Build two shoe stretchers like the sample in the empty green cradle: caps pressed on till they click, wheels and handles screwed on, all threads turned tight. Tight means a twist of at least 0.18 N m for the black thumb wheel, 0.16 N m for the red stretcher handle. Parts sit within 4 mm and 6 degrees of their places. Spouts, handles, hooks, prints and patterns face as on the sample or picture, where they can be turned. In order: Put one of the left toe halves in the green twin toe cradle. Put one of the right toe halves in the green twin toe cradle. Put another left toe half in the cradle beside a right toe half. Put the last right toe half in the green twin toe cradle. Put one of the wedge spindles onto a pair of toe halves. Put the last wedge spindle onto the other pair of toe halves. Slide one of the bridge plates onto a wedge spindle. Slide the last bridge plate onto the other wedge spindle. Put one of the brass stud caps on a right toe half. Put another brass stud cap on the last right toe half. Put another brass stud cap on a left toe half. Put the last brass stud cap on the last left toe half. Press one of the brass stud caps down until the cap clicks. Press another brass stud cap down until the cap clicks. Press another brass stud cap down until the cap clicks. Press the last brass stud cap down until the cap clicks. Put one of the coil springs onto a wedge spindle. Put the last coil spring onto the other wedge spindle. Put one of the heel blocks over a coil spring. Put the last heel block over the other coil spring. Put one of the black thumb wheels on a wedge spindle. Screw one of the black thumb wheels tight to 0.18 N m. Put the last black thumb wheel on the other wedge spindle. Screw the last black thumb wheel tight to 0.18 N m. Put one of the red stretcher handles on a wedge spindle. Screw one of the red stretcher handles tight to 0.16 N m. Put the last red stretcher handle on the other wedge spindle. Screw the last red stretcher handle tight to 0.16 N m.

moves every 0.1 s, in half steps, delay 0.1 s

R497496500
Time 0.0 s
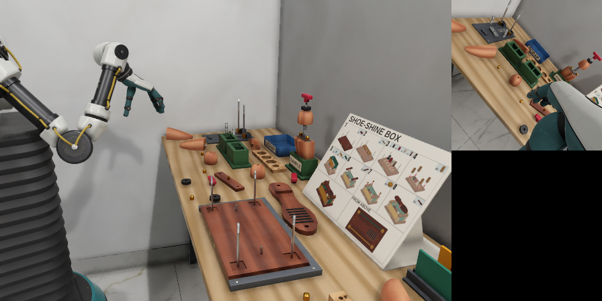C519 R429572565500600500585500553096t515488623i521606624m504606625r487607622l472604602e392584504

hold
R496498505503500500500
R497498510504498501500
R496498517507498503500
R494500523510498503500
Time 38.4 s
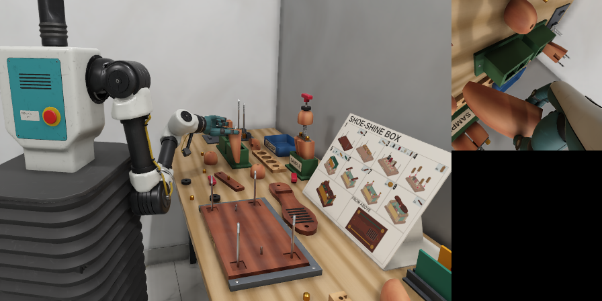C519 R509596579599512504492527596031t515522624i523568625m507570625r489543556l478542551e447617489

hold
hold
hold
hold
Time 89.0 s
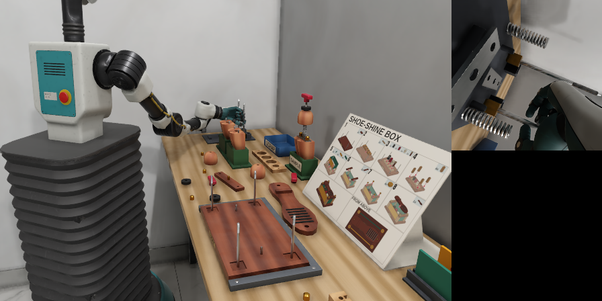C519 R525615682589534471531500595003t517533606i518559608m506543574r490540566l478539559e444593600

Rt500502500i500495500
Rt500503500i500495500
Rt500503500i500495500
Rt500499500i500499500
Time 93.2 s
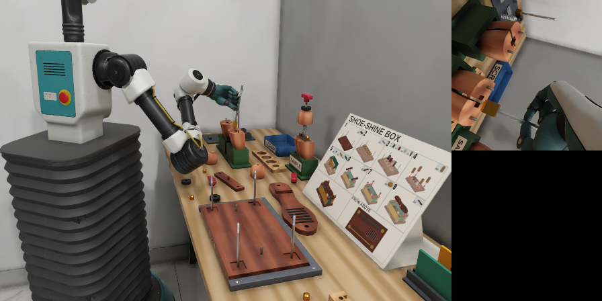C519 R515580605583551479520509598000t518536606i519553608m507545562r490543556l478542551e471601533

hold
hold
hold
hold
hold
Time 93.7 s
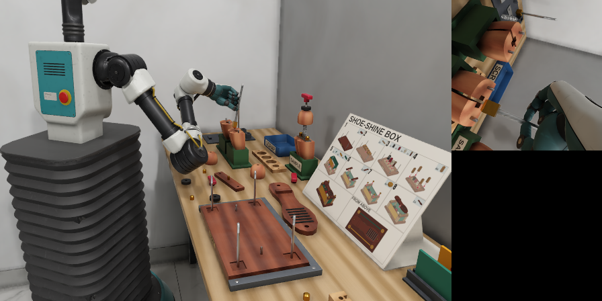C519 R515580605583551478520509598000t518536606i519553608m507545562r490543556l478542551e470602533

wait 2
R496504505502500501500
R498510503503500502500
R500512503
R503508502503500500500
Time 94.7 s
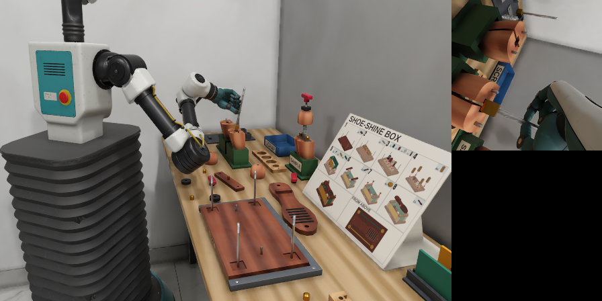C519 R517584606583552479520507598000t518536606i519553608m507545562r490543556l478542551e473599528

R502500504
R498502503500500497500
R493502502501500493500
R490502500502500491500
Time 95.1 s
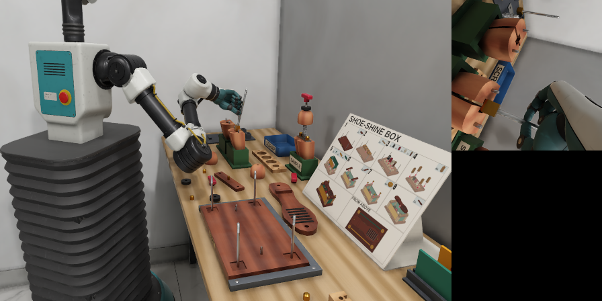C519 R517585606583551479520507598000t518536606i519553608m507545562r490543556l478542551e471600528

R490500500502500494500
hold
hold
hold
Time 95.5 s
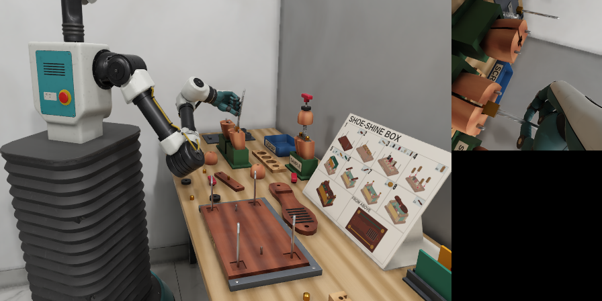C519 R516586606585549480520505598000t518536606i519553608m507545562r490543556l478542551e468603528

R494498501501500496500
R490500500503500490500
R486502499505500484500t500505498i501493495
R483506496505500478500
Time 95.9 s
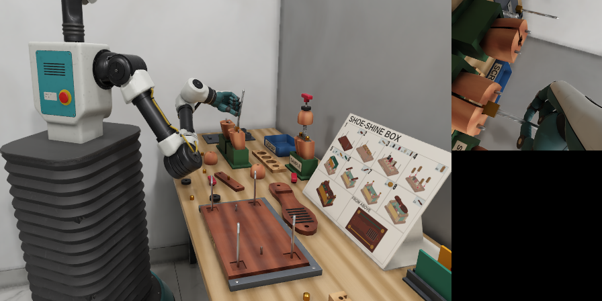C519 R516586606587545481520502598000t517536606i519553608m507545562r490543556l478542551e461606528

R485510496505500481500
R490514497504500485500
R493512499502500491500
R494510501
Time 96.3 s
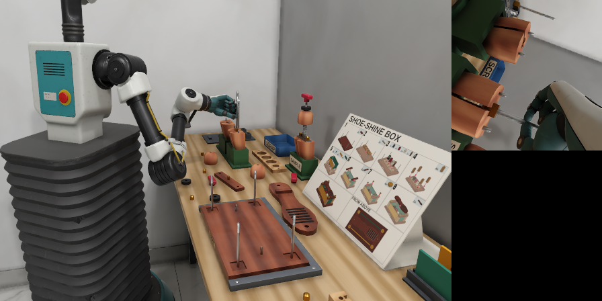C519 R514588605592534482520497598000t517536606i519553608m507545562r490543556l478542551e451610525

R497504500
hold
hold
hold
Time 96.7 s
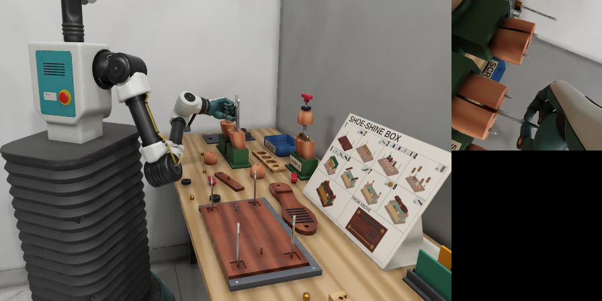C519 R514589605592534482520497598000t517536606i519553608m507545562r490543556l478542551e451610524

Rt500503499i501497498
Rt499500500i500499500
Rt500498500i500502500
Rt500495501i499504500
Rt500490501i498513499m500499503r500499502l500499501
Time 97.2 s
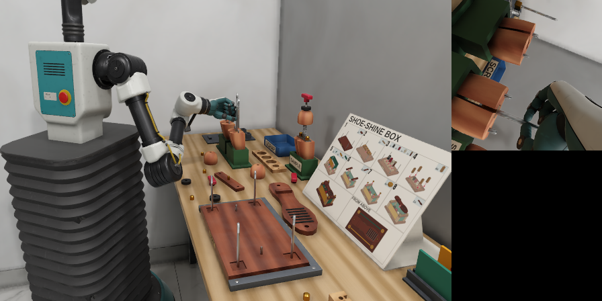C519 R513589605593534482520497598000t517534606i519554608m507545562r490543556l478542551e451610524

Rt500492501m500499506r500496503l500500503
Rt500497500i499507500r500499505l500499503
Rt500501499m500500506r500499504l501498506
R493496502m500500506r500500506
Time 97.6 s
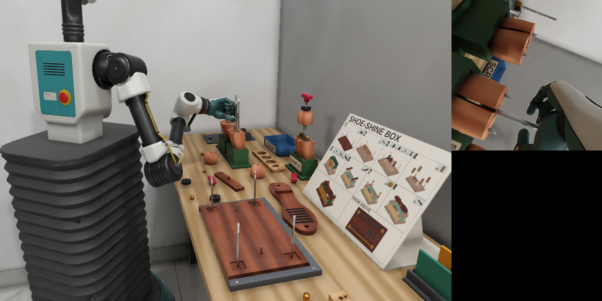C519 R513589605592534482520497598013t517527607i517566608m507544568r490541560l478541554e451610524

R483492505r500499505l500500503
R469484506m499500503r500500504l500500502
R454476509r500500502
R453476511
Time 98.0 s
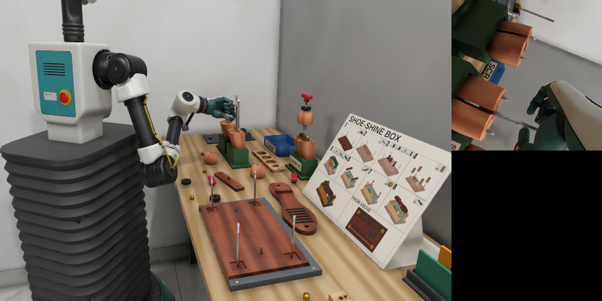C519 R511588606592534482520497598012t517528606i517566608m506544573r490540565l478540558e444614529

R465480508
R480486502
hold
R497498500
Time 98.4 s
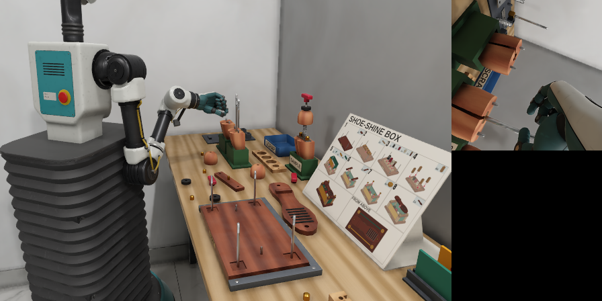C519 R503584607592534482520497598012t517528606i517566608m506544574r490540566l478540559e428618541

hold
hold
hold
R498498509500498500500
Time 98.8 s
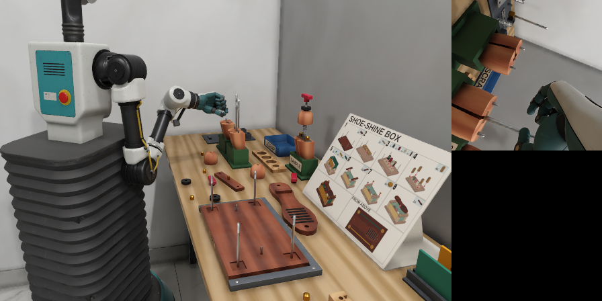C519 R503584607592534482520497598012t517528606i517566608m506544574r490540566l478540559e427618541

R499500520500492500500
R500504538499486502500
R502506555499482502500
R504508575497478500500
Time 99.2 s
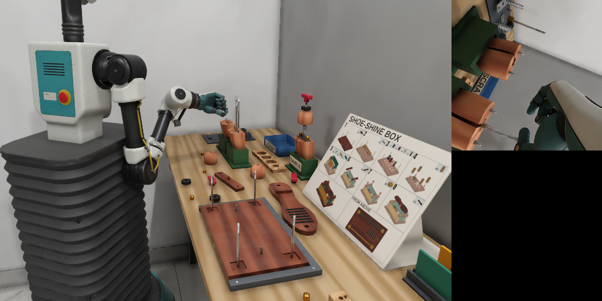C519 R504585613593534488513498599012t517528606i517566608m506544574r490540566l478540559e428618545

R504510588497476500500
R503512595498476503500
R504514598498480503500
R504514598499482502500
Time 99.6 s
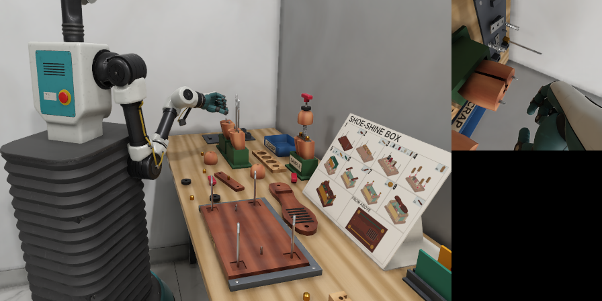C519 R505588633594535503497500600012t517528606i517566608m506544574r490540566l478540559e430617558

R502514597500482503500
R504512598500482503500
R505512596502482501500
R505512596502480501500
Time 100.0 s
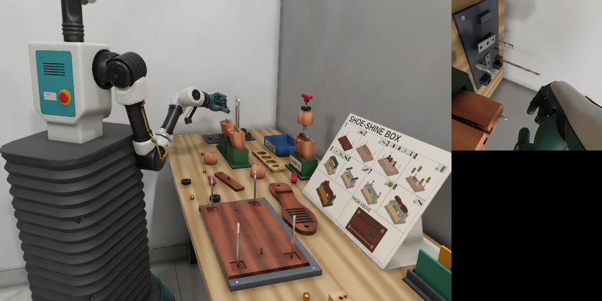C519 R506592655592537514485501599012t517528606i517566608m506544574r490540566l478540559e432613571

R505514596502478501500
R506514595502476501500
R507514593502474501500
R509512594502474501500
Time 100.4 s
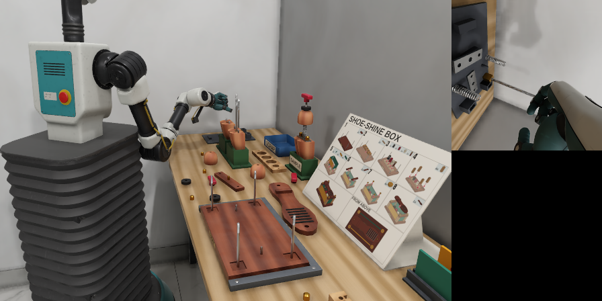C519 R507596674589538527471500596012t517528606i517566608m506544574r490540566l478540559e435610579

R507514590500474500500
R507512577501478498500
R504510562501482498500
R502506542500488500500
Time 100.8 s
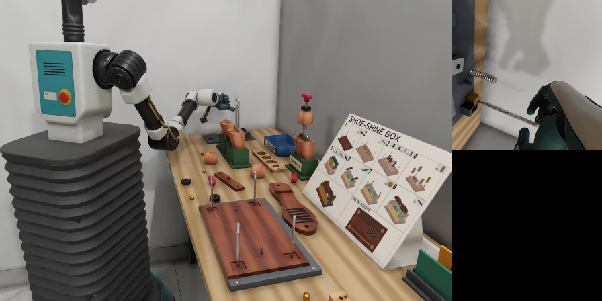C519 R509600695582538543454500589012t517528606i517566608m506544574r490540566l478540559e442601591

R500502523500492500500
R498498509
hold
hold
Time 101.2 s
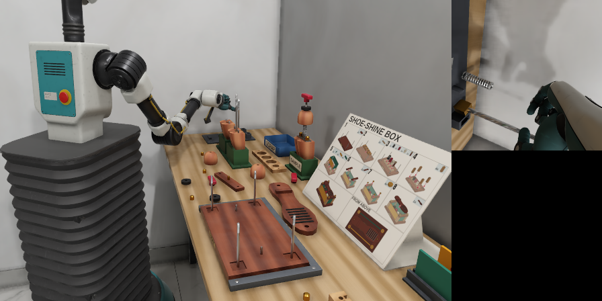C519 R509601700580538547449500586012t517528606i517566608m506544574r490540566l478540559e444600593

hold
hold
hold
R500496497
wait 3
R502500501500500497500
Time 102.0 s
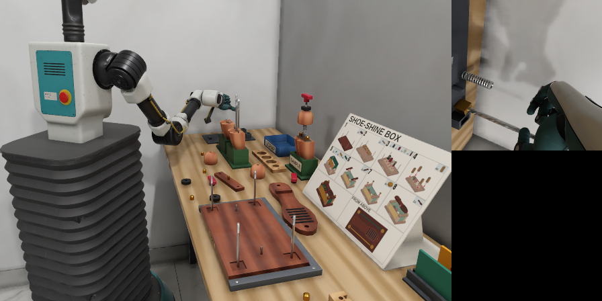C519 R510601700580538547449500586012t517528606i517566608m506544574r490540566l478540559e444600593

R509506505
R518512509
R523516513
R524518514
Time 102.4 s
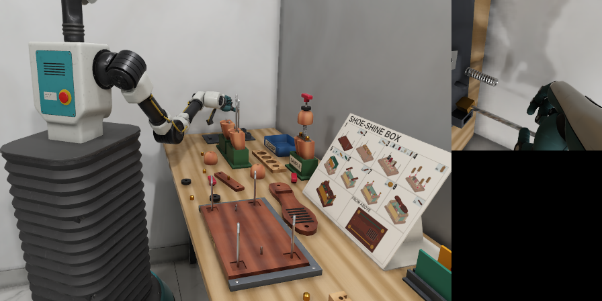C519 R513603702580537547449500586012t517528606i517566608m506544574r490540566l478540559e445599593

R523514513
R518510509
R512506507
hold
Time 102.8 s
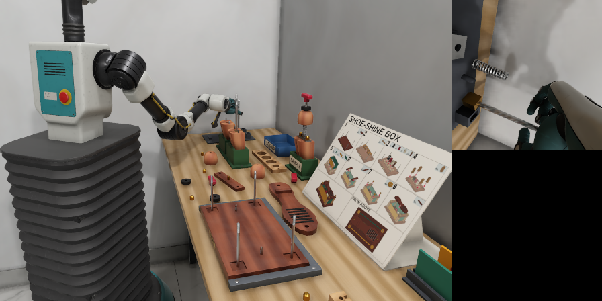C519 R518607705580537547449500586012t517528606i517566608m506544574r490540566l478540559e449595596

R500498500
hold
Rt500505500i501495500
hold
Ri500495500
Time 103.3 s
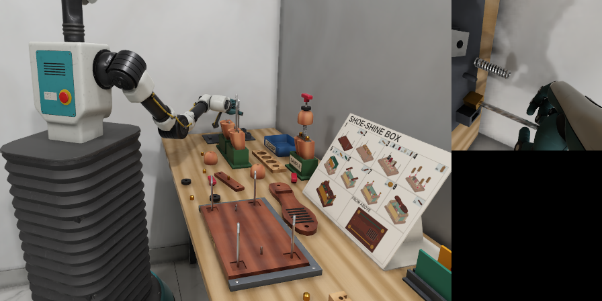C519 R518607705580537547449500586007t517531606i518563608m506544574r490540566l478540559e449595596

Ri500495500
Rt500501500i500495500
Rt500502500i501494499
Rt500503500i501494499
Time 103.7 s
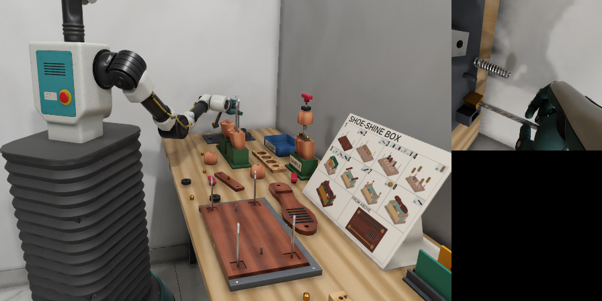C519 R518607705580537547449500586002t517534606i518557608m506544574r490540566l478540559e449594596

Rt500503500i501495499
Rt500503500i500495500
Rt500500499i500499499
Rt501502497i501497497m500500498r500500498l501500499
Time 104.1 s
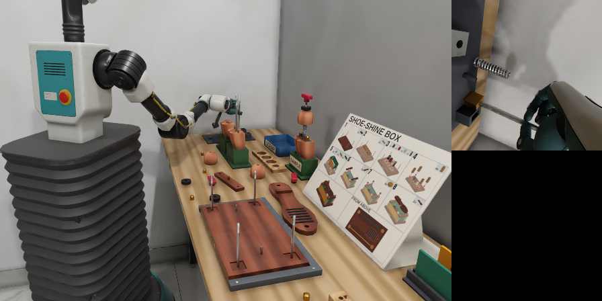C519 R518607705580537547449500586000t517535607i519554609m506544574r490540566l478540559e449595596

Rt501505497i501495496m500500497r500500497l501500497
R497490498
R497482498t501506497i501494497m500500497r500500497l500500498
R498468499m500500497r500500497l500500498
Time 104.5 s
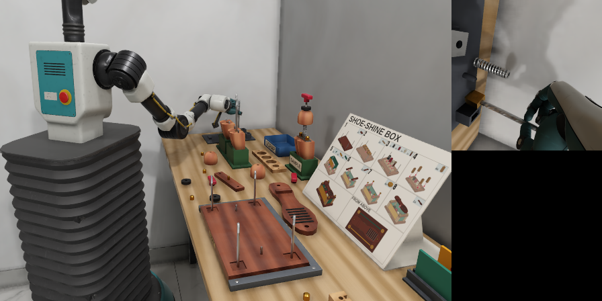C519 R518606705580537547449500586000t518535606i519553607m506544570r490540563l479540556e449595596

R497454500m500500497l500500498
R497452500m500500497r500500497l501501498
R496462499
R497476498t500507497m500500497r500501497l500501498
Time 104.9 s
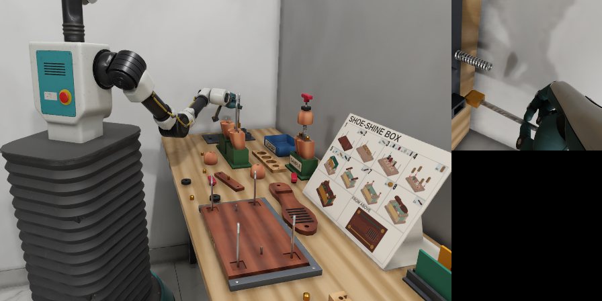C519 R518598705580537547449500586000t518535606i519553608m506544567r490540559l479540554e450593597

hold
Rm500500497l500500498
Rm500501498r499501499l500501498
hold
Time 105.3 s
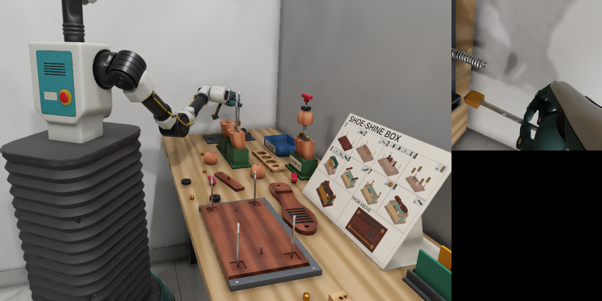C519 R518597705580537547449500586000t518535606i519553608m506544563r490541557l479541551e450593598

R497494495
R496490486t500506497r500501499
R496482473500502500500
R494472457
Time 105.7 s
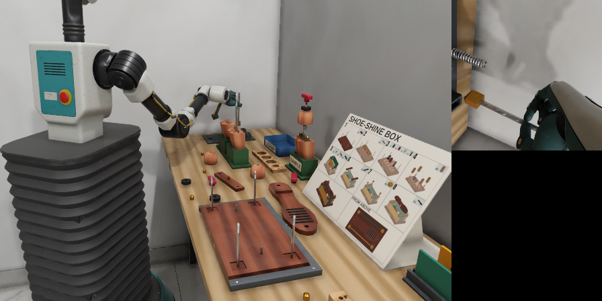C519 R518596703580537547449500586000t518535606i519553608m506545563r490542556l478542551e450594597

R493460438498502499500
R492452424497504500500
R491446416494506501500
R486446415489506501500
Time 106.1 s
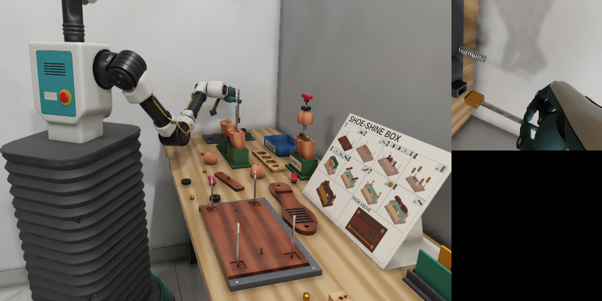C519 R517587687581538544452502588000t518535606i519553608m506545563r490542556l478542551e452601586

R485446413484508500500
R483446412482508501500
R484446411482508503500
R486452409486508504500
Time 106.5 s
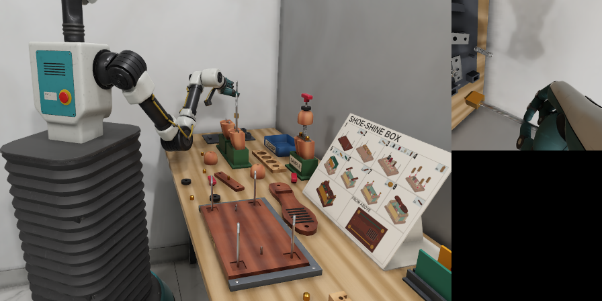C519 R514577668583543535456512589000t518535606i519553608m506545563r490542556l478542551e456602581

R484460405493508505500
R481470405498510509500
R478482413503514512500
R474496430507518516500
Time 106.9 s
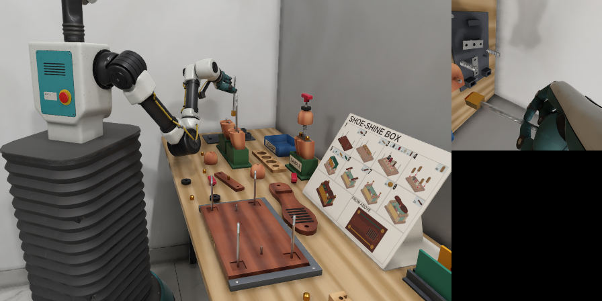C519 R510571648583549528462511592000t518535606i519553608m506545563r490542556l478542551e464603568

R474504449509516515500
R481504469507512511500
R488502486504508508500
R494500495
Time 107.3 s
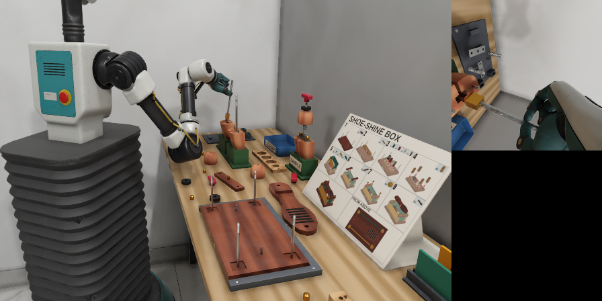C519 R507573641581554524470503595000t518535606i519553608m506545563r490542556l478542551e464605562

hold
hold
R498500499498500503500
R500504500497500507500
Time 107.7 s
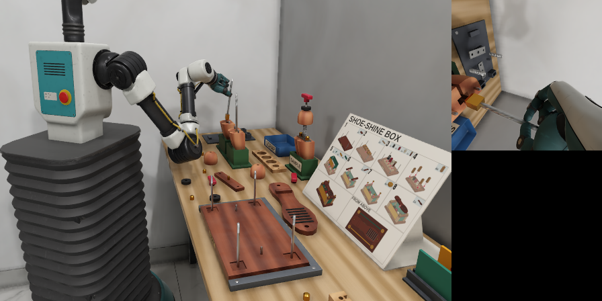C519 R507573640580556523471503596000t518535606i519553608m506545563r490542556l478542551e465605561

R503508500498500509500
R504508501499500507500
R506504502
R506500502
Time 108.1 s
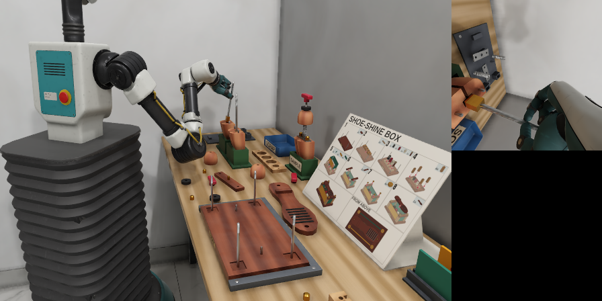C519 R508576641577560522470502595000t518535606i519553608m506545563r490542556l478542551e468603558

R506500502
R504500501
R502500501
R498502499501500496500
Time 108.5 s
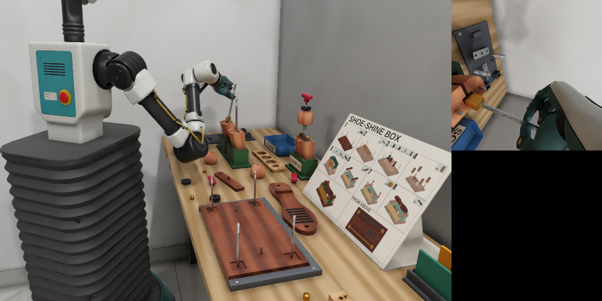C519 R510577641577560522470502596000t518535606i519553608m506545563r490542556l478542551e470602557

R491502498501500493500
R487502497502500491500
hold
hold
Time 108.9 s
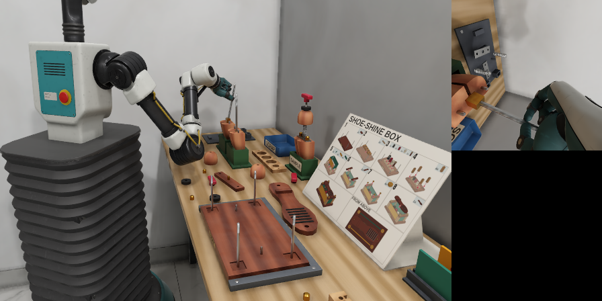C519 R509578641579556523471503596000t518535606i519553608m506545563r490542556l478542551e465605557

hold
hold
R491498498501500496500
R487498497503500490500
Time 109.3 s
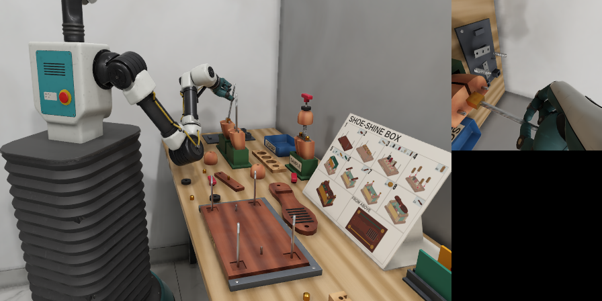C519 R509578641580555523471503596000t518535606i519553608m506545563r490542556l478542551e465606557

R480502497505500484500
R477506497506500479500
R478510495506500479500
R485512496504500485500
